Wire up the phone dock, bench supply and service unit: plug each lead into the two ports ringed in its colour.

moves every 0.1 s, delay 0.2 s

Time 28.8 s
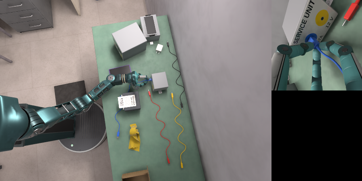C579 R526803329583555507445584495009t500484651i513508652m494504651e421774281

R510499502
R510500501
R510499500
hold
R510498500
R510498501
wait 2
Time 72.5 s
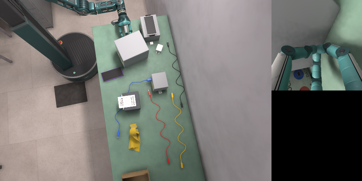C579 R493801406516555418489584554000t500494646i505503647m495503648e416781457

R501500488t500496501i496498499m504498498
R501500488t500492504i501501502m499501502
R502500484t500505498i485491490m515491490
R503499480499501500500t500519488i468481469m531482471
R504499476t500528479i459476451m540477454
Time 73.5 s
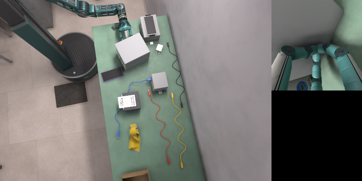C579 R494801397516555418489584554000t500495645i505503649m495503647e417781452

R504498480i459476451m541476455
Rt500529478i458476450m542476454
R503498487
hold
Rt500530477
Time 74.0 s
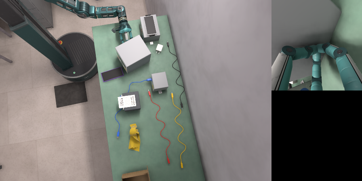C579 R495801393516555418489584554000t500495646i505503651m495503649e418780450

R503499486i457475449m543475452
R505499482i457475448
R507499478
R508499475
R509499473
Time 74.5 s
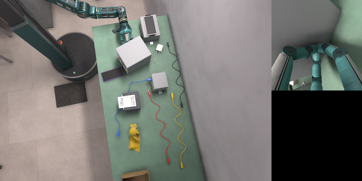C579 R495801391516555418489584553000t500495647i505503652m495503650e418779449

R509499473
R508499474500500499500
R508499474
R509499473
R508499474
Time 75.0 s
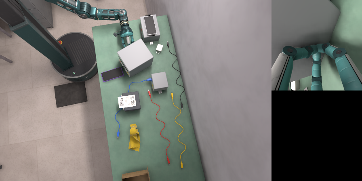C579 R498801385516555418489583554000t500495647i505503652m495503650e421777446

R507499478i457475447
Rm542475451
hold
hold
Rt500530476
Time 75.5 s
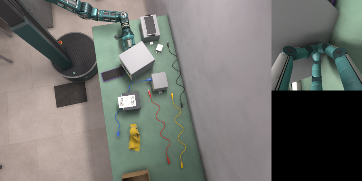C579 R499801380516555418489584554000t500495647i505503652m495503650e423774444

hold
hold
hold
R501500494m543475450
Rt500529476i458476447m542476450
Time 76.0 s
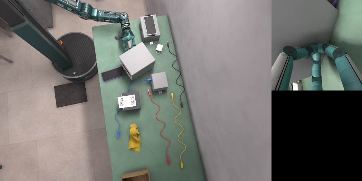C579 R500801379516555418489584554000t500495647i505503652m495503650e424773443

Rt500525481i462478456m538478459
Rt500519485i467481465m533481468
Rt500514490i472484474m527484477
Rt500508494i479488482m521488485
Rt500502498i487492489m513492492
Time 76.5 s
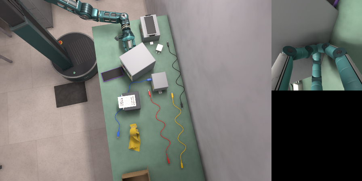C579 R500801378516555418490584554000t500495647i505503652m495503650e424773443

R500500498t500496501i495497495m505497497
R500500498t500493502i499499498m501500500
R500500499t500503499i488493491m511494493
R497498506t500499501i493496495m505497496
R494496514t500490503i506504499m492504500
R493496519t500483504i515509501m483510502
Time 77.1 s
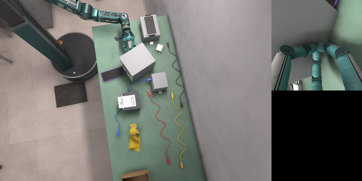C579 R500801378516555418490584554000t500491647i507504651m494503651e424773443

R492495520t500484503i516509502
R492493519t500491502i512507502
R492491517i505503501
R491487513
R491483510t500501500
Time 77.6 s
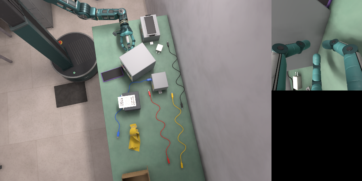C579 R496798387516555418490584554032t500474652i521512652m479512653e419778447

R491481507t500501500
R491480505i499500500m501500499
R491481504
R491482505
R488485509501501501500
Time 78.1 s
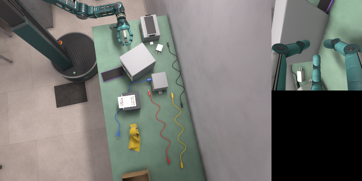C579 R492789392516555418490584554034t500475652i522513652m478513653e415782450

R484491514503502501500
R478500521506502502500
R472509526508501502500
R469513527509500502500
R470514525509499502500
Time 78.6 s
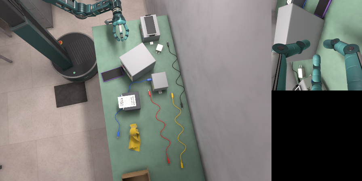C579 R484784399514559420489581558033t500475652i522512652m478512652e411785452

R476513518507499501500
R483511509505500501500
R491506503503500501500
R498502501
hold
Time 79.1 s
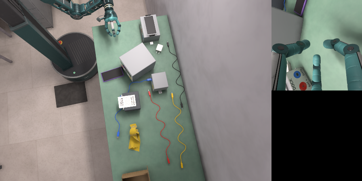C579 R470791410514569429487572568033t500475652i522512652m478512652e401791455

hold
hold
R500497500e500496500
R500491500e500491500
R500484500e500484500
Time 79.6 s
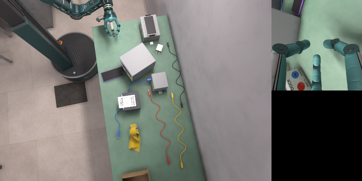C579 R470791410514570430486571569033t500475652i522512652m478512652e400792455

R500478500e501480500
R500473500e502478500
R500474500e502478500
R500478500e501479500
R500482500e499480500
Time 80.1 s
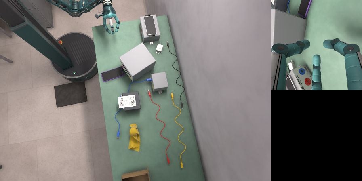C579 R470780410514570430487571569033t500475652i522512652m478512652e401783456

R500481500e499480500
R499480500e500479500
R500479500e500479500
R500479500e500479500
R500480500e500479500
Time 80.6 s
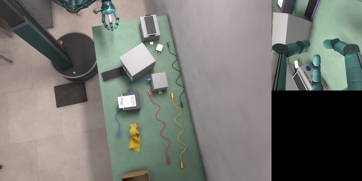C579 R470769410513570430487571569033t500475652i522512652m478512652e401772456

R500479500e500479500
R500479500e500479500
R500479500e500479500
R500483500e499480500
R500489500e498484499
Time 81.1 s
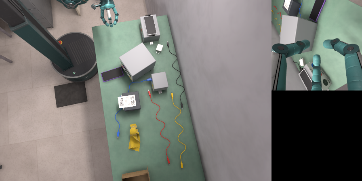C579 R470758410514570430486571569033t500475652i522512652m478512652e401761456

Re498492500
hold
hold
hold
hold
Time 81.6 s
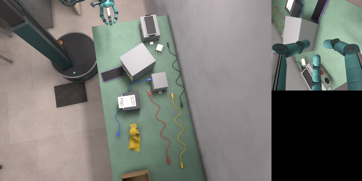C579 R470754410513570430486571569033t500475652i522512652m478512652e400754455

B498500500
B490500500
B479500500
B468500500
B458500499
B447501494
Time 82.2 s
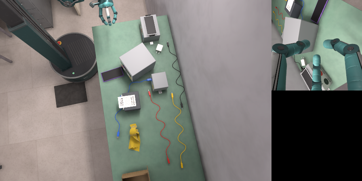C579 R467754410513570430486571569033t500475652i522512652m478512652e397754454

B440501495
B437500501
B435500504
B434500503
R501500501 B434500502
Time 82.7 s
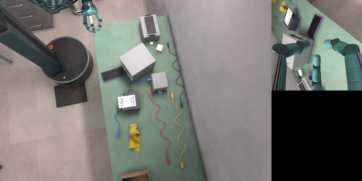C579 R441754396514570430486571569033t500475652i522512652m478512652e372754441

B436500505
B439499506
B444500503
B451500499
B458500499
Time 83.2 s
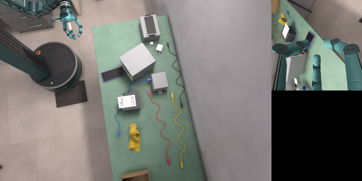C579 R411754386514569429485572568033t500475652i522512652m478512652e340755424

B470500500
B481500499
B492500499
B499500497
B502500490
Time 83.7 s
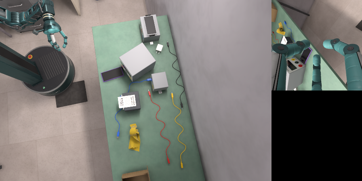C579 R393754370514571431486570570033t500475652i522512652m478512652e323754417

B502500481
B502500472
R502501499 B503500464
B504500456
B505500449
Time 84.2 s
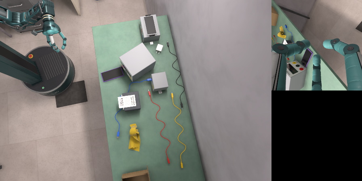C579 R391754365511571430489571570033t500475652i522512652m478512652e324754414

B506500443
B506500436
R501501497 B507499431
B507499427
B507499419
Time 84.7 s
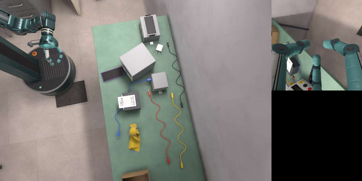C579 R384754343497570429503571570033t500475652i522512652m478512652e327754403

B507499415
B509499416
R520516485 B510499416
B510499417
B509499420
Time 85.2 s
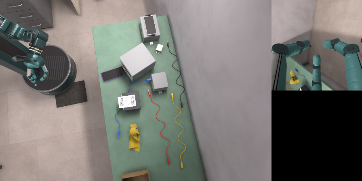C579 R363751315477570432524571566033t500475652i522512652m478512652e331752384

R494498500 B509499423
R498500497 B509499427
B507499425
B506499427
B505499432
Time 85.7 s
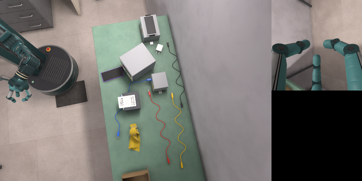C579 R337753289458571443543571556033t500475652i522512652m478512652e327752365

B505499439
R511504505 B504499445
R515510501502500503500 B504500452
R514516497504500504500 B503500461
R507517494505500503500 B503500469
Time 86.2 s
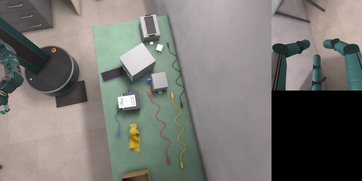C579 R309751274447571453556571543033t500475652i522512652m478512652e323752353

R500517494 B502500477
R496515495505501502500 B501500485
R497514495
B504500501
B512500507
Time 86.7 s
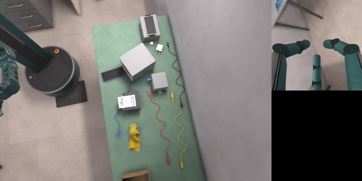C579 R301753271441570461559571538033t500475652i522512652m478512652e319751348

B522500512
B531501516
B539501521
R509514496504500503500 B546501523
R503515496 B552501525
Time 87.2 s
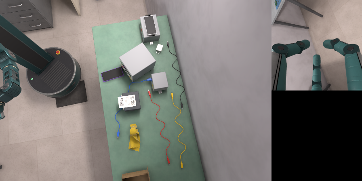C579 R308753266443571459559570540033t500475652i522512652m478512652e327751343

B558502529
R500515495 B565502536
B569503535
R509516495504500504500 B570502533
B570502534
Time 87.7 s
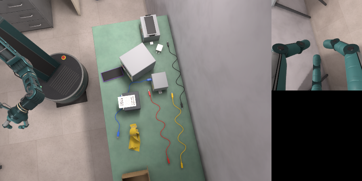C579 R344753252447571453554570545033t500475652i522512652m478512652e355751330

R489509499502500500500 B576504545
R474489495498500496500 B571503536
R464485487498500494500 B566503531
R466497481 B561502528
B557502526
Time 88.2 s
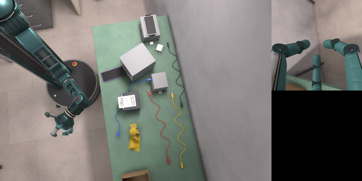C579 R404754242450568447544573553033t500475652i522512652m478513652e388753316

B554502526
B549502523
R515500507 B543502518
B535501514
R483489517 B527501510
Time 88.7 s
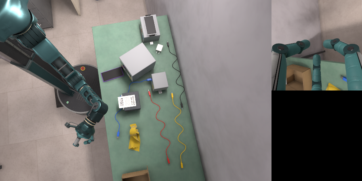C579 R436755229459572443541570558033t500475652i522512652m478513652e419754309

R479483527 B516501506
B507501505
hold
hold
hold
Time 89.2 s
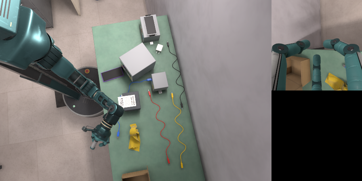C579 R451756228459571443537570561033t500475652i522512652m478513652e428758314

R498502485
hold
R494494502498501497500
R497492508
R499493505
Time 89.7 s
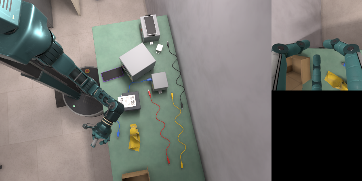C579 R452756228460571442538570560033t500475652i522512652m478513652e429757314

R499497498499500498500
R497500496500500498500 B500500500
R498506501500498499500
R503513509499496499500
R510523515499493498500
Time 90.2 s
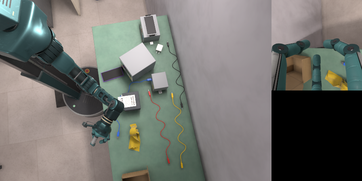C579 R452754230460570442538571559033t500475652i522512652m478513652e429757314

R515534517499490498500
R518542517500489499500
R519546518500488499500
R519547520500487499500
R518548522500487499500
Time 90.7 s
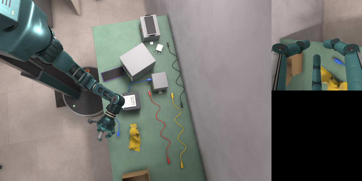C579 R459769237468570436530571564033t500475652i522512652m478513652e422761322

R518546521501487499500
R517543519501488499500
R513535515501490499500
R508526511501493499500
R503515506501496499500
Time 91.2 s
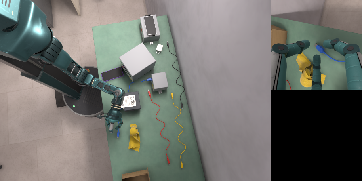C579 R471794247484570431515571569033t500475652i522512652m478513652e415763329

hold
hold
R498500500
hold
hold
hold
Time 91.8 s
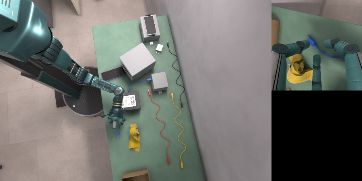C579 R474801250489571431510570571033t500475652i522512652m478513652e414763330

hold
hold
R499499500
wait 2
R505493494499500498500
R511489489499501498500
R513493488499501498500
R511498489498500498500
R506498493
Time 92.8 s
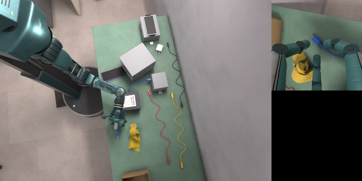C579 R477799247489571430511570570033t500475652i522512652m478513652e416763329

R502495497499499497500
hold
R500494500
hold
hold
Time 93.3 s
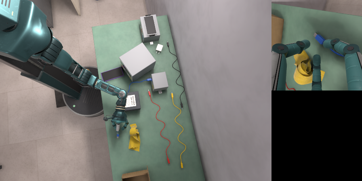C579 R479800244490570430511571570033t500475652i522512652m478513652e420762327

hold
R501495500
hold
hold
hold
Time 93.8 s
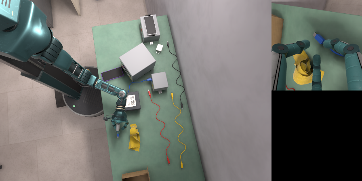C579 R479800245490570430511571570033t500475652i522512652m478513652e420762327

R499495492t500502499i497498499m502499499
R498497484t500507497i490494496m509495496
R497499481t500503499i496498498m503498499
R497499483t500508497i490494495m510494496
R499499488t500496502i506503502m495503502
R501500494m495503503
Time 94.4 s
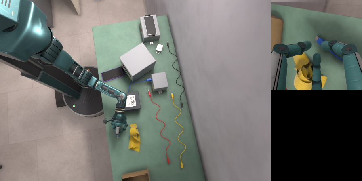C579 R478802240490571430511571570021t500479650i515509650m484510650e420762326

R502499498
R502498498i504502502
R503498498498500496500
R503497498
hold
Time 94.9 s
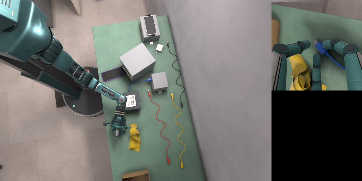C579 R477807237489571430510571570031t500476652i520512652m479512653e422761324

hold
hold
R504491497t500502500i498499500m502499500
R504492497t500508500i496498500m504498500
R504493497t500510501
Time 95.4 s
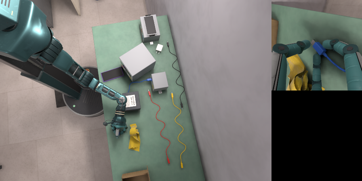C579 R477809237489570430510571570030t500475652i520512652m480511652e422761324

Rt500505500i498499501m502499501
R505491496t500504500i498499502m501499502
Rt500504498i497498499m503498499
Rt500516491i482490489m517490489
R505491495498500494500t500526482i469482475m530483475
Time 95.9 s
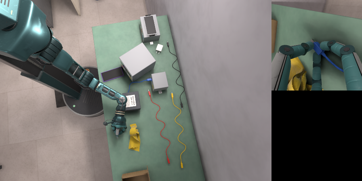C579 R477809238488570430509571570015t500484653i515508652m486508651e423761324

Rt500524483i468482473m531482474
Rt500525482i464479467m536480467
Rt500526480i461478460m539478460
Ri460477458m540477458
Rt500524482i459477457m540477457
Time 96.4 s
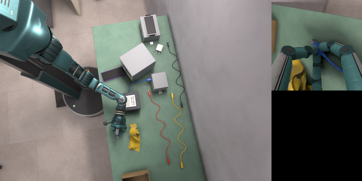C579 R477809237489570429510572569006t500495646i513507650m488507650e423761324

R504487496t500522484i459477456
R503482497500500496500t500521485i459477456m541478456
R503477497t500515490i458477455
R502473497t500506497i458478455m541478455
R500475499499500497500t500505498i459479456m541479457
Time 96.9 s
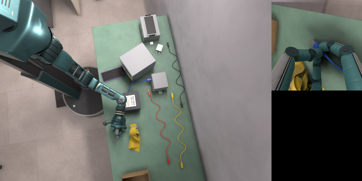C579 R477808237489570430510571570005t500505640i513507650m488507650e422761324

R500478500t500503500i460481461m539481461
R501483499t500502501i461482464m538482464
Rt500500503i462483466m537483466
R501492498t500498504i463485468m536485468
Rt500495505i465486470m535486470
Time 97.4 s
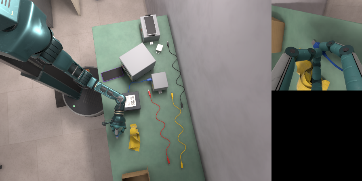C579 R477801237489571430510571570005t500504641i513507650m488507650e420762325

Rt500492506i466488472m533488473
Rt500492506i468489476m531490476
R499492502499499498500t500492505i471492480m528492480
R494490510498497498500i472492481m527492482
R488488520498495498500t500508493i480488486m520489487
